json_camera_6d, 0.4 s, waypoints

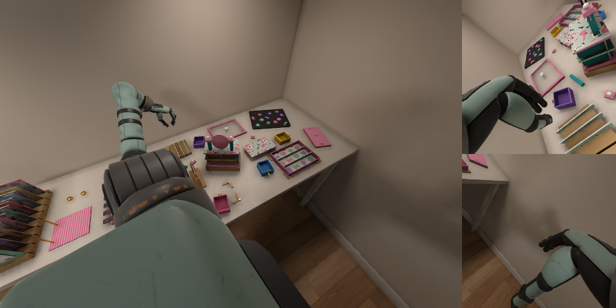R 442 269 268, 5 66 75, 82 -46 35, 81, tips 13 -10 103, 18 89 104, 3 90 105. L -290 -142 728, 6 65 76, -85 43 -31, 13, tips 12 -27 104, 18 -52 105, 4 -52 106. Base. Head 55 47. Camera 637, -5 -65 -75
{"right": {"position": [0.442, 0.269, 0.268], "rotation": [-0.574, -0.599, 0.558, 0.817, -0.459, 0.349], "gripper": 0.081, "thumb": [0.013, -0.010, 0.103], "index": [0.018, 0.089, 0.104], "middle": [0.003, 0.090, 0.105]}, "left": {"position": [-0.290, -0.142, 0.728], "rotation": [0.531, 0.622, -0.575, -0.845, 0.434, -0.311], "gripper": 0.013, "thumb": [0.012, -0.027, 0.104], "index": [0.018, -0.052, 0.105], "middle": [0.004, -0.052, 0.106]}, "base": [0.000, 0.000, 0.000], "head": [0.960, 0.821]}

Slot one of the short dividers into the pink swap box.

{"right": {"position": [0.442, 0.269, 0.269], "rotation": [-0.574, -0.599, 0.558, 0.817, -0.459, 0.348], "gripper": 0.081, "thumb": [0.013, -0.010, 0.103], "index": [0.018, 0.089, 0.104], "middle": [0.003, 0.090, 0.105]}, "left": {"position": [-0.316, -0.095, 0.782], "rotation": [0.527, 0.626, -0.574, -0.849, 0.425, -0.315], "gripper": 0.013, "thumb": [0.012, -0.026, 0.104], "index": [0.018, -0.052, 0.105], "middle": [0.004, -0.052, 0.106]}, "base": [0.000, 0.000, -0.001], "head": [0.954, 0.821]}
